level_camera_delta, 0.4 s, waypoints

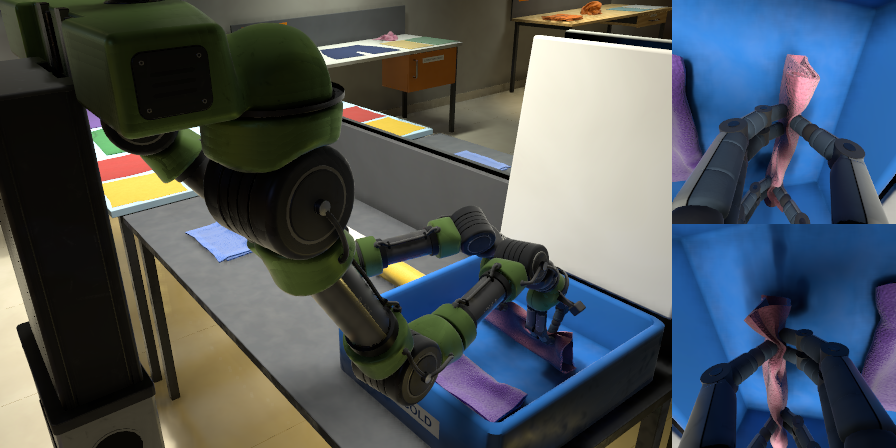R 401 742 1025, 14 98 11, -81 18 -56, 1, tips 0 -15 143, 12 3 146, -12 3 146. L 336 733 1138, 15 98 11, 81 -18 56, 2, tips 0 14 145, 12 -4 147, -12 -5 146. Base. Camera 1644, -2 42 91, 100 4 0

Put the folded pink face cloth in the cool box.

R485515489502500497499t500521489i500481490m500481489 L484519489501500498498t500475487i500521489m500519490 B500500500
